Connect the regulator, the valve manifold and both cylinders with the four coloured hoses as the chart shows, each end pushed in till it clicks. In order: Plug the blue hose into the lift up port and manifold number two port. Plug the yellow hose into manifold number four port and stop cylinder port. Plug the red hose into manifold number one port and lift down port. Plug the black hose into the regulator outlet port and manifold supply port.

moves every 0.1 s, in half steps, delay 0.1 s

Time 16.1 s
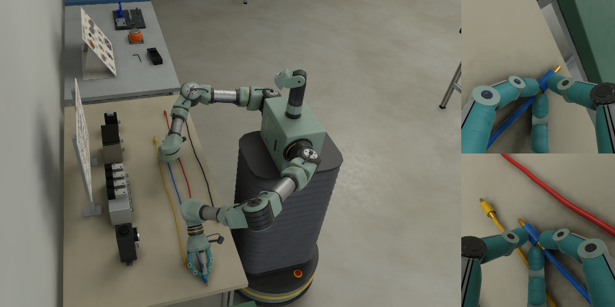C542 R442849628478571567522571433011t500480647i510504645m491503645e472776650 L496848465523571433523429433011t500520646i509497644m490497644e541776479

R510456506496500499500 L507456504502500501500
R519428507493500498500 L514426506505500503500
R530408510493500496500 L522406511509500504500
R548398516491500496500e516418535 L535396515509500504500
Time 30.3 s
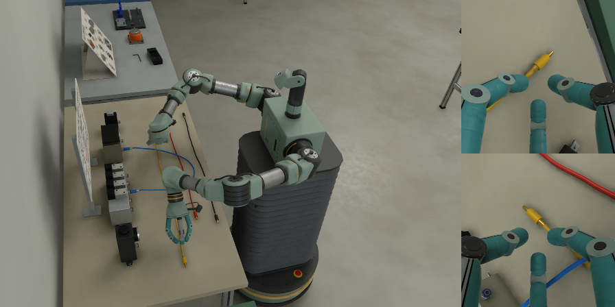C542 R431835639482577562520564426024t500479647i517510647m483510647e474765661 L473835493517577438520436426025t500520646i517490647m482490646e523769498

hold
hold
L502496501
R503498503 L503496503
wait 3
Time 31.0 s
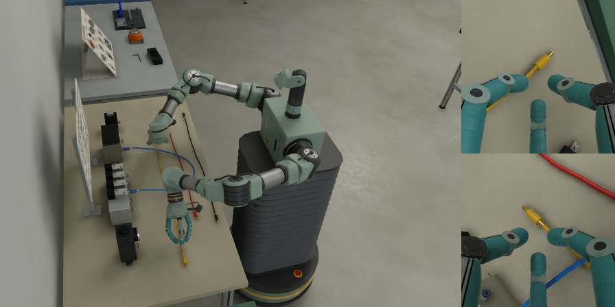C542 R431835639482577562521564426024t500479647i517510647m483510647e474766662 L473835493518577438521436426025t500520646i517490647m482490646e523769498

hold
R497504513504500501500 L505504488496500499500
R492512525507498502500 L507512473491500498500
R487524541511498503500 L511524457489500497500
R484534546514498504500 L513534451487500497500
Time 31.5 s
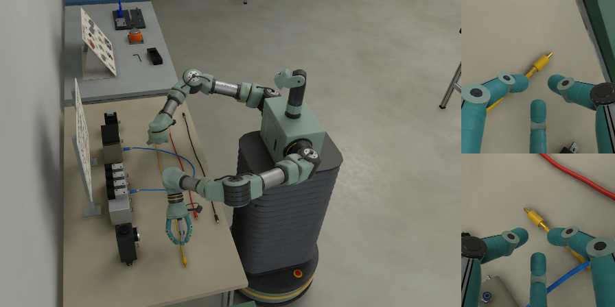C542 R431836641482576563521565427024t500479647i517510647m483510647e474766662 L474836492518576437520434427025t500520646i517490647m482490646e523769498

R487538541512498505500 L513538457489500497500
R491538527 L510538470
R496536516 L506534484496500499500
R498534509 L504534493
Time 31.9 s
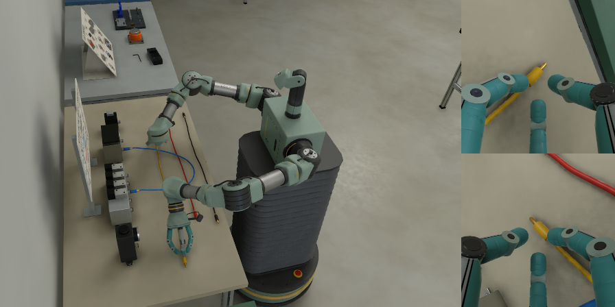C542 R428842647480571567520570432024t500479647i517510647m483510647e473770663 L475842485519571433519430431025t500520646i517490647m482490646e523773496

R502530506 L503530497
R503524503 L504524499
R502514501
R502508501 L504508501
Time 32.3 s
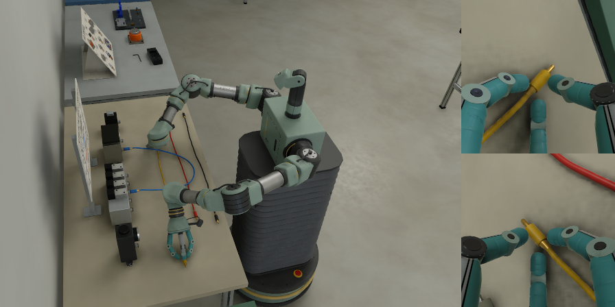C542 R428847648480571567520570432023t500479647i517509646m483509646e472774663 L475847484519571432519429432023t500520646i517491646m483491646e523777496

Ri501502501
Ri501503501m500503501 Li502496501m501497501
Ri501504501m500504501 Lm501496501
Ri501505501m499505501 Li502494501m501495501
Ri501506502 Li485506494m516505494
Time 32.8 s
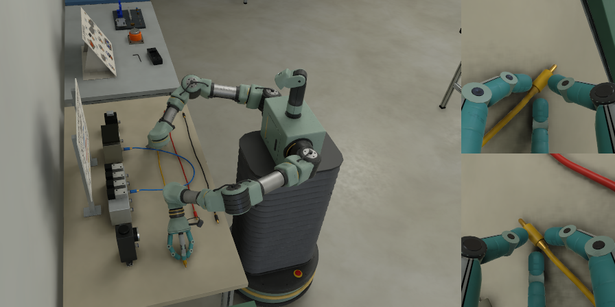C542 R428848648479571567520570432022t500479647i517507646m483507646e472774663 L475848484519571432519429432022t500520646i516493646m483493646e523777496

Ri502506502m499506501
Ri502507502 Li486505495m513504495
Ri502508502m499507502 Li490503496m509502496
Li490501496
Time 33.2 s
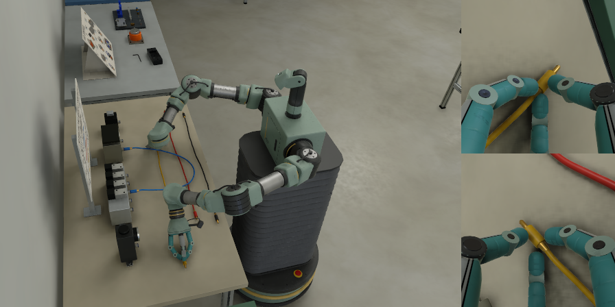C542 R428848648479571567520571432022t500479647i517507646m484508646e472774663 L476849484519571432519429432011t500520646i509497644m490497644e523778496

Ri502509502m498508502 Lm509500496
Li491501496
Ri502509503
Ri502510503m497509503
hold
Ri502511503
hold
Rm497509502
Ri503511502
Ri492497501m508496501
Ri484492493m515492494
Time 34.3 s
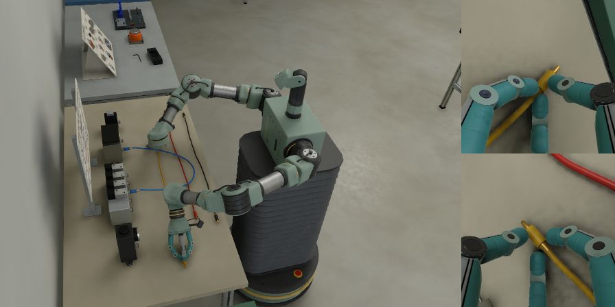C542 R428847648479571568519571432023t500479647i517508646m484509646e472774663 L476848484519571432519429432011t500520646i509497644m490497644e523778496

hold
Ri492497496m508497496
R502496501500500500500i492499498m507501498
R502496501i492499497m506501498
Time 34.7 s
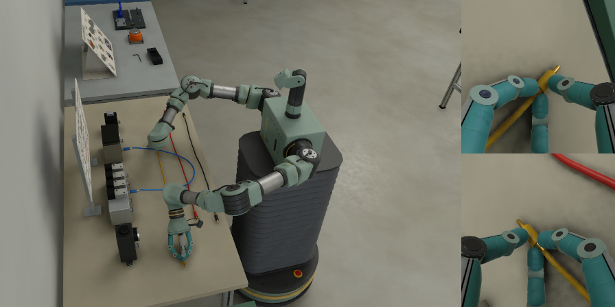C542 R428849648480571567520570432011t500480647i510503645m490503645e472775663 L475849484519571432519429432011t500520646i509497644m490497644e523778496

Ri491498497
L502498499
hold
hold
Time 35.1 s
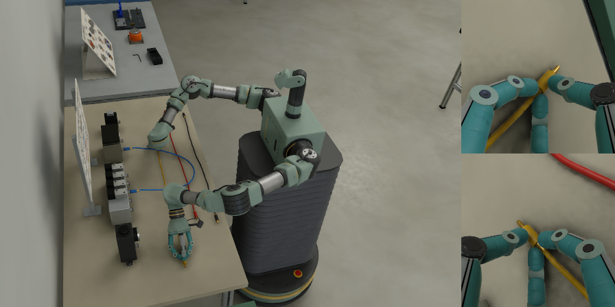C542 R428849648480571568520570432012t500480647i509503646m489503645e472775663 L475848484519571432519429432011t500520646i509497644m490497644e523778496

R507478504 L507478502
R516458506498500499500 L514458504502498501500
R529430508494502500500 L527430509505498503500
R545414512491504498500 L542414515507496504500
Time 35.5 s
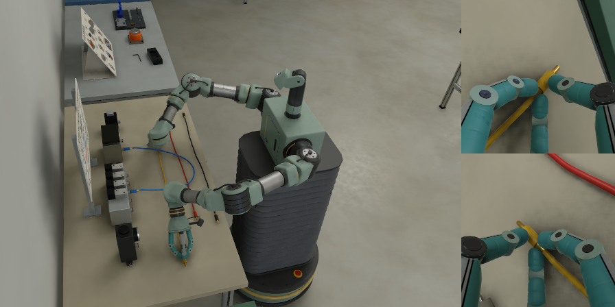C542 R429845649480571567520570432012t500480647i509503646m489504646e473773664 L476845484519571432520430432011t500520646i509497644m490496644e523776496

R565410517491504498500 L562410522509498504500
R584416524493502496500 L580416527509498502500
R602426530493502496500 L598424533509498502500
R616432534493502496500 L612430535508498500500
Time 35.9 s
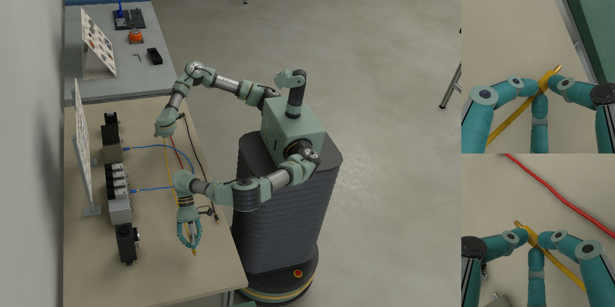C542 R439832651481575564520566428012t500480647i509503646m489504646e476762672 L486832487518575436522434428011t500520646i509497644m490496644e531765490

R625436538493500498500 L619434539506498500500e570438468
R630438540493498498500 L623438545506502500500e568442475
R623440553493492496500 L614440559509508502500e561448481
R603444564493484496500 L596444575509516502500
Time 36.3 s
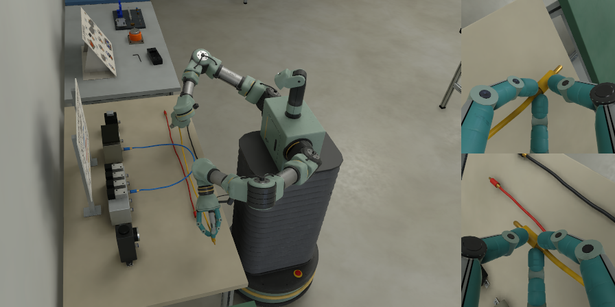C542 R458822656482578560521563425012t500480647i509503646m489504646e482753684 L504822494517577439522437426011t500520646i509497644m490496644e542755484

R555458576495472495500 L548456588508528500500
R503472578495462495500 L494472597508538500500
R451490576496456495500 L442488597506546498500
R418500569497452497500 L409500592506548498500
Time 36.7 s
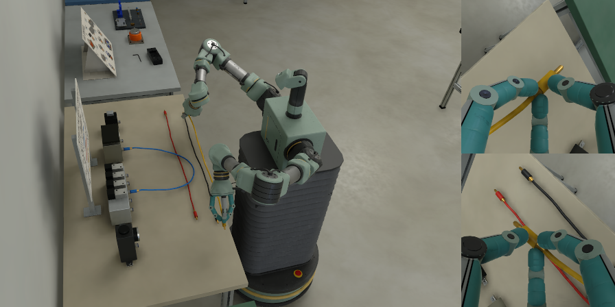C542 R466815667474580554534560427012t500480647i509503646m489504646e491748700 L511815507507580441510440420011t500520646i509497644m490497644e545749485

R401506563498452499500 L396508587504550499500
R398508558498450501500 L391512587504550499500
R399510555500450500500 L391512587502550501500
R402512550500450500500 L391514587502550501500
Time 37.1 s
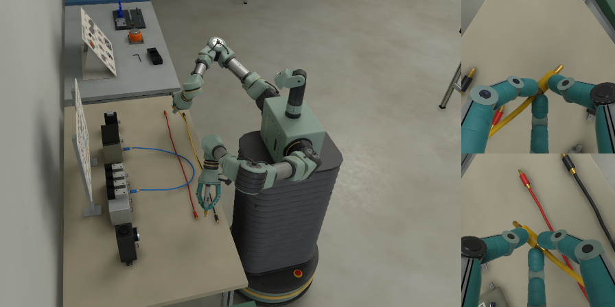C542 R450817677463582544553557438012t500480647i509503646m489504646e498753714 L494817522492581442487442420011t500520646i509497644m490497644e533749495

R405514547500450500500 L393516586502552501500
R408516542501450502500 L393516586502552501500
R411516538501450502500 L395518586501552502500
R413516531499450502500 L398518587501552502500
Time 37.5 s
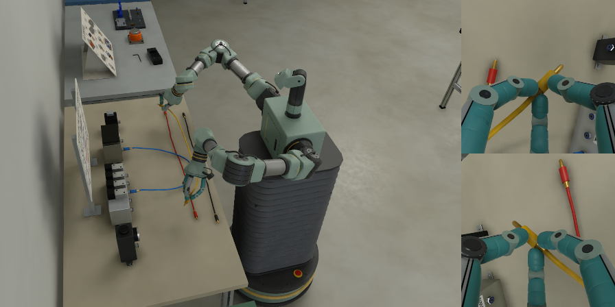C542 R434820685453582532569557455012t500480647i509503646m489504646e503760722 L476820536476582448465443426011t500520646i509497644m490497644e523752506

R417516521499450504500 L400520588501552502500
R423516513499448504500 L401520590499550504500
R426518504500450506500 L401520592499550504500
R430518495500450506500 L401520592497550505500
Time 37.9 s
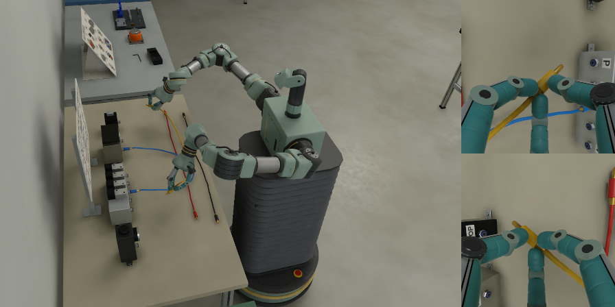C542 R421823689445582517578557476012t500480647i509503645m489504646e505766726 L459823551462581456446442439011t500520646i509497644m490497644e515756516

R434520485500450508500e485520492 L402522594497552505500
R437520476500450508500e479516485 L402522594498552507500
R439522469500450508500e473516478 L402524596498552507500
R441524467500452508500 L406526593498550509500
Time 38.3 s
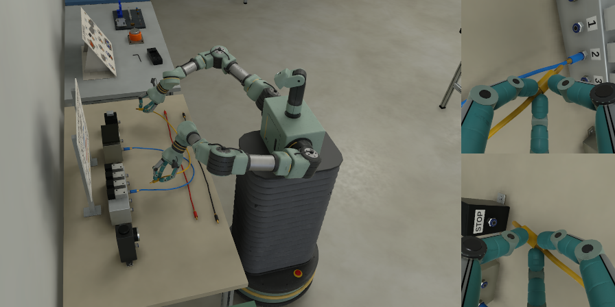C542 R409827687440580501580560498011t500480647i509503645m489504646e503770726 L442827567450580467433440457011t500520646i509497644m490497644e509762527

R450524468500460508500 L420526577498542507500
R458524475498468509500 L436524560498532507500
R466526474498476507500 L450526543498524507500
R471530477499482504500 L457532531498520507500
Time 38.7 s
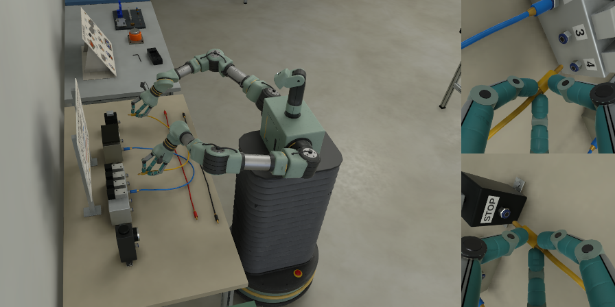C542 R400832682438578488576563515011t500480647i509503645m489504646e499773722 L429832580441578478427437473011t500520646i509497644m490497644e505770536

R476530480499486504500 L466532520
R481528483 L476530511499508504500
R490518488 L487518506
L496510501501502502500
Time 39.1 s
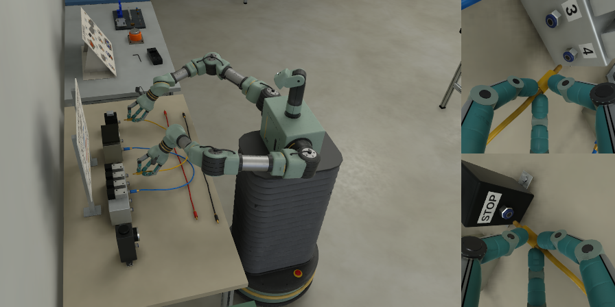C542 R396837679438576483574564520011t500480647i509503645m489504646e495776719 L423837584438576482427435479011t500520646i509496644m490497644e503776540

hold
hold
hold
hold
hold
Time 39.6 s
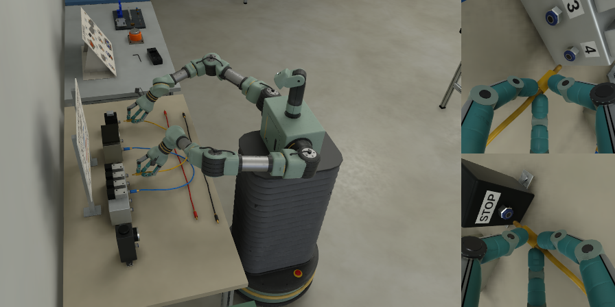C542 R395838678438576483573565520011t500480647i509503645m489504646e495777719 L423838584438576482427435480011t500520646i509496644m490497644e503778540

R503496497 L503496497
hold
hold
R503496497 L503496497
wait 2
R497494497502502493500 L495496495500504500500
R490492494503502489500 L487496491501506502500
R485490492503502489500 L483496490
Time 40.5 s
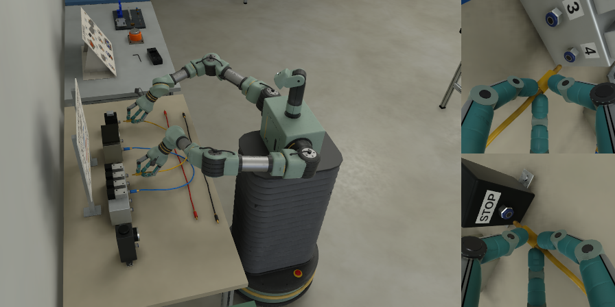C542 R395838678438577483574564520011t500480647i509503645m489504646e494776718 L422838584437576482427435480011t500520646i509496644m490497644e503778540

R485492492 L483498490
R488494493 L485498492
R488494495 L486496496
R488492493 L486494494
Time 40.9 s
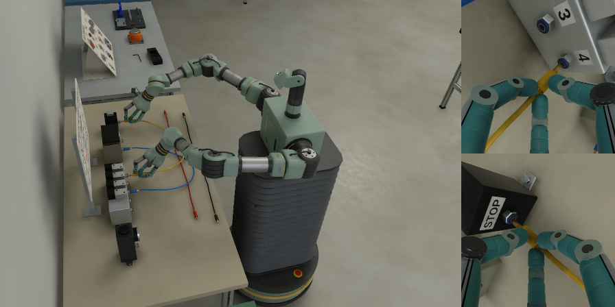C542 R392837677442580484577560520011t500480647i509503645m489504646e491775714 L419838583437576484427435481011t500520646i509496644m490497644e503779540

R487490491 L485494492
R485490492 L485494490500500500500
R485490492 L483494490
R483494492 L481496491
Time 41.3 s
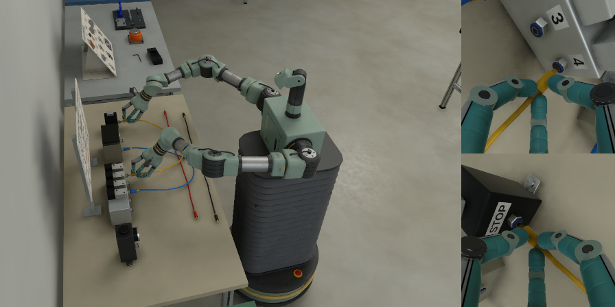C542 R390837677442580484577560520012t500480647i508504646m489505646e489775711 L417838582437576484426435481012t500520646i509495644m490495644e503780541

R483496492 L481498491
hold
Ri492495496 L489498491
R494496493m507495496 L492496492
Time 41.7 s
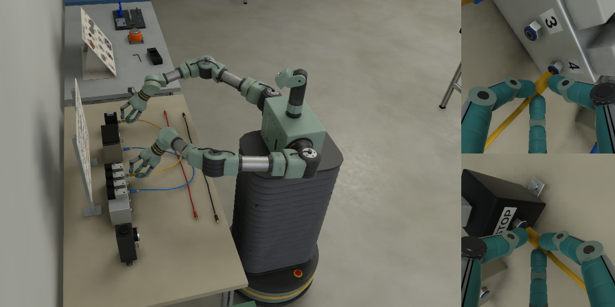C542 R389836676442580485578560520013t500480647i508506646m489508646e488776709 L415837582437576484426435481014t500520646i509493644m490493644e502781543

Ri492494495
hold
hold
R489494491 L487496489m509505495
R482492488 L479494485i491507495
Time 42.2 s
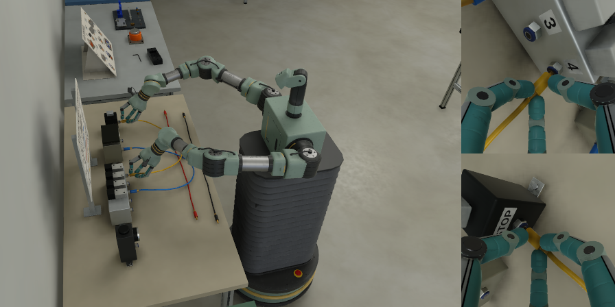C542 R388836676443580485578559520014t500480647i508507646m488508646e487776709 L415837582437576484426435481014t500520646i509492644m490492644e502781543

R475490486 L474494482
R471490485 L469496480
R467490484 L465498481
R466492483 L463498479
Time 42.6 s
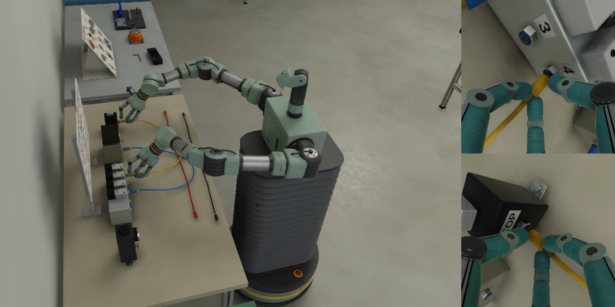C542 R387835676443581485578559520018t500480647i508511646m488513647e486776707 L414836581438577485426436481017t500520646i509489645m489490645e502781544

R466494483 L468500482
R468496484 L468500482
Ri493495496
R493502498
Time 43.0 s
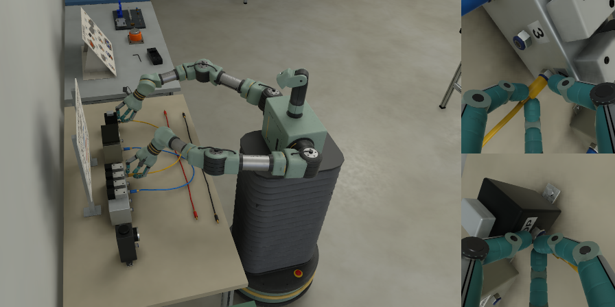C542 R383834674442580484577560521003t500485644i504501643m492505644e483777702 L412836581438577485425437481021t500520646i509485644m490486644e502782546

R507508502 L488504487
R519512507 L500506492
R530516510 L512508497
R535512513 L519508501
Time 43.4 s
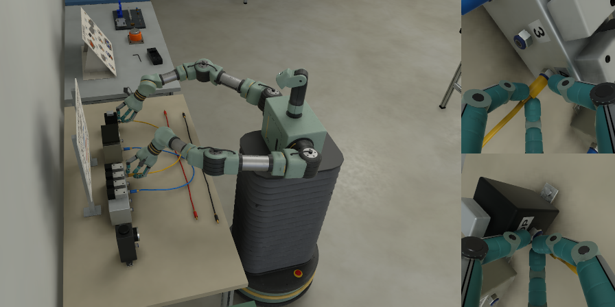C542 R384836674442580484577560521005t500481646i503499642m491503644e484777704 L412836581438577485425436481019t500520646i509487644m490488644e502781545

R530508510 L517504501
R521504509 Li491506496m510504496
Ri496501498m507500497 Li491502496m509500496
Ri494499497m509498496 Lm509499497
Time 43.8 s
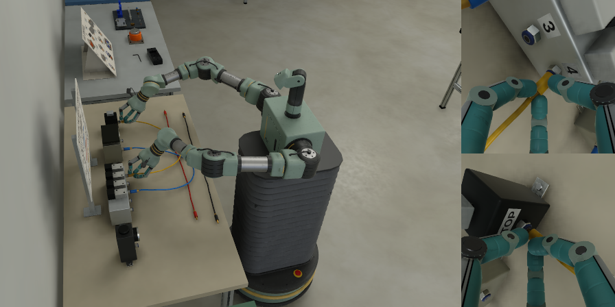C542 R387837675442580484577560521007t500480647i500496640m490502645e487776709 L414838581437576484426435481012t500520646i509495644m490496644e502781543

Ri492498496m509497496 Li491501496
Ri492498495 L504498499
hold
Ri510509505m493508502
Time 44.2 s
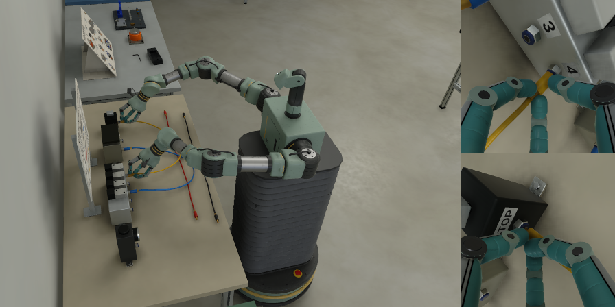C542 R388837675442580484577560520009t500480647i497493638m489501645e488776710 L414837581437576484427435481012t500520646i509495644m490495644e502780542

Ri522516510
Rm493508502
R506500500i517514507m496505501
R508502500501500502500i512512505m499502500
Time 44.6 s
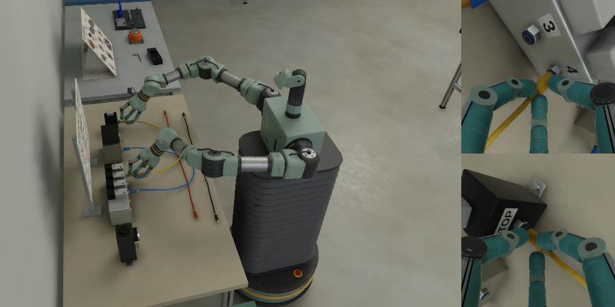C542 R388837676442580484577560520019t500480647i513505645m483509647e488776710 L414837581437576484427435481012t500520646i509495644m490496644e502780542

R510496499498498507500i503504501e504500507
R514496498497498511500
R512496499497498511500i498498500
R510500497
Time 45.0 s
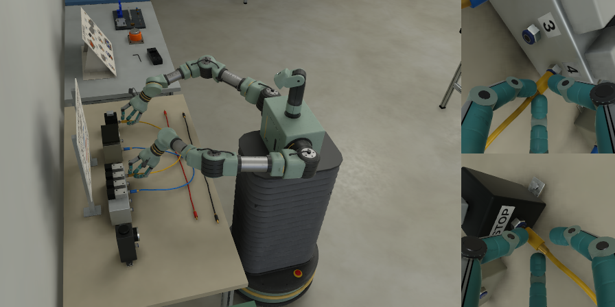C542 R389838676439577483574564520025t500480647i518511647m483510646e490776712 L414838581437576484427435481012t500520646i509495644m490496644e502780542

R505498496499498504500i499499500
hold
hold
hold
Ri491495500m509495500
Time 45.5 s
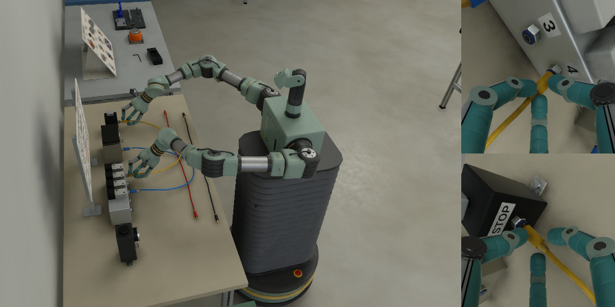C542 R389838676437576482573565521024t500480647i517510647m483510646e490777713 L414838581437576484427435481012t500520646i509495644m490496644e502780542

Ri485491494m515492495
Ri484491493m515491494
Ri485492491m516491491
Ri482492488m518491488
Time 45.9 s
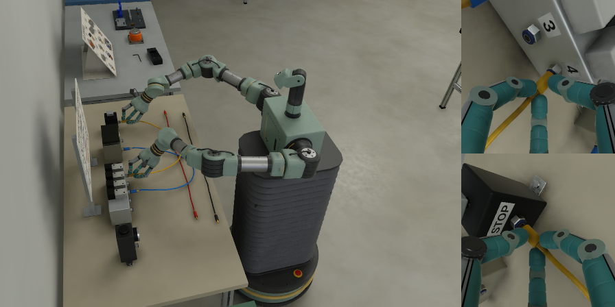C542 R389838676437576482573565521012t500480647i510504645m490504645e490777713 L414838581437576484427435481012t500520646i509495644m490496644e502780542

Rm518493488
Ri482495489m517495489
hold
R501494498m517496490
Ri482496490
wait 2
R494492493
R487488491
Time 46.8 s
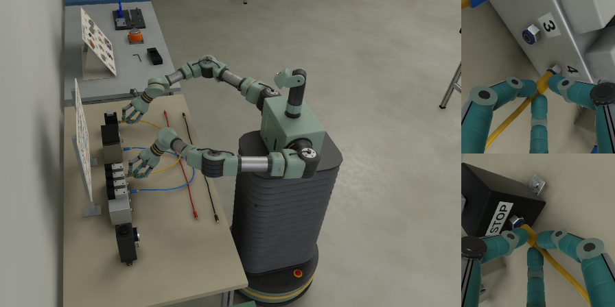C542 R390838676438576482573565521010t500480647i510502644m491502644e490777713 L414838581437576484427435481012t500520646i509495644m490496644e502780542

R480484487
R475480484
R470480483i483493490m518492489 L504498499
R468480482m517491489
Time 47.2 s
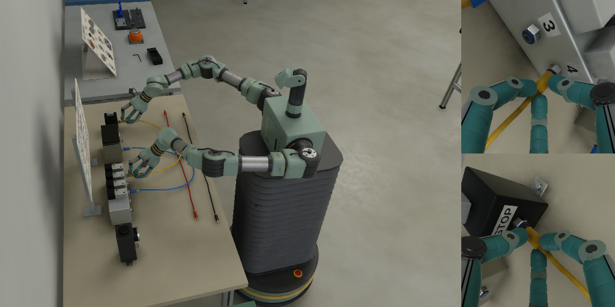C542 R388837676438577483574564520014t500480647i509508645m490509645e489776711 L415837582437576484427434482012t500520646i509495644m490496644e502781543

R468484484
R470486483
R472488483i483486489
R477490484
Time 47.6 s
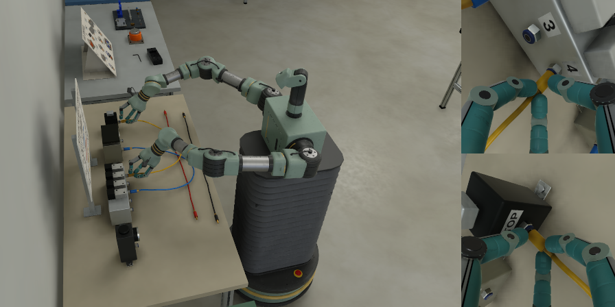C542 R387836676439578483575563520019t500480647i509513645m490513645e488776709 L415837582436575484427434482012t500520646i509495644m490496644e502781543

R487498489
R503504495
R512506499
R515508500
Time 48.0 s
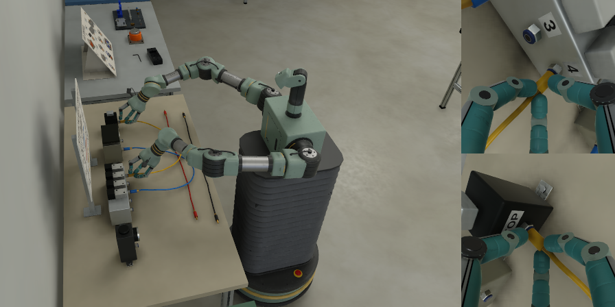C542 R387837675439577483574564521015t500479647i509509645m490509645e487777709 L415837581437576484427435481012t500520646i509495644m490496644e502781543

R512504499
Ri483493490m517493490
Ri483496491m517496491
R503496495m517498491
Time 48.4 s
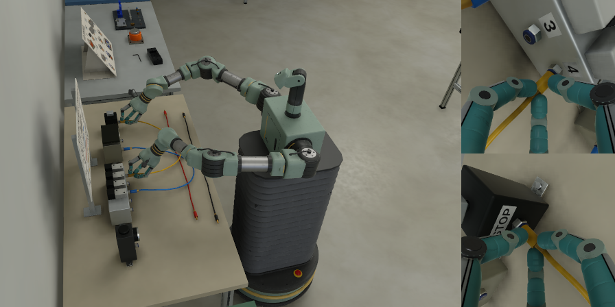C542 R388839675438576482573565521011t500479647i509502644m490502644e489777712 L415837581437576484426435481012t500520646i509495644m490496644e502780542

Ri482498491
hold
Ri510509502m491509503 Li510494502m491493503
R505494496t500501500i511510503m489511504 L504496499i512493503m490492504
R506492498i512511503m488511504 L506494498i513493503m489492503
R508490500i506505502m494504502 L506492500i505498501m495497501
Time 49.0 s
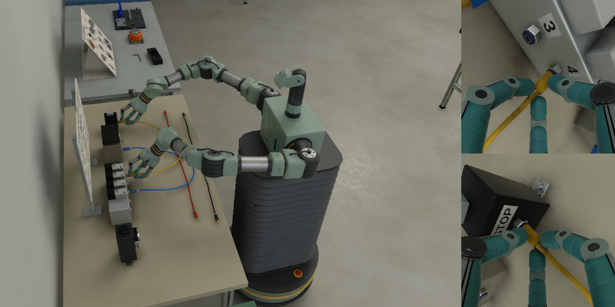C542 R388838675437576482573565521019t500479647i514508645m486508646e489777712 L415838581437576484427435481020t500520646i514491646m485491646e502780542

R513478503i500499500m500499500 L513478503i499501500m500501500
R522458504m503497499 L520458505m502502499
R534444509500506500500 L534442503500494500500
R546438514500518500500 L549438497500482500500
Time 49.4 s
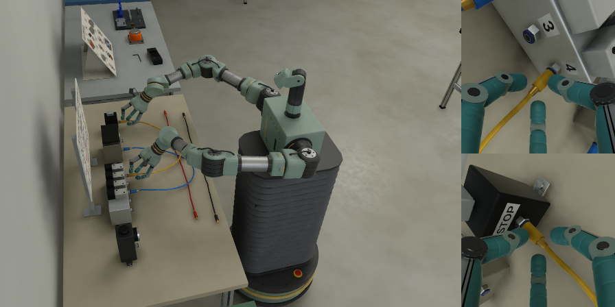C542 R389836675437576482573565521027t500480647i519511647m481511647e491776713 L416835582437576484427435481026t500520646i518490647m481489647e503778541

R552450516500530500500i499499500 L561448487500470500500
R553464518500540500500 L567466479500460500500m501500500
R550480517500546500500e512472507 L567482473500454500500
R548490516500548500500 L564492470500452500500
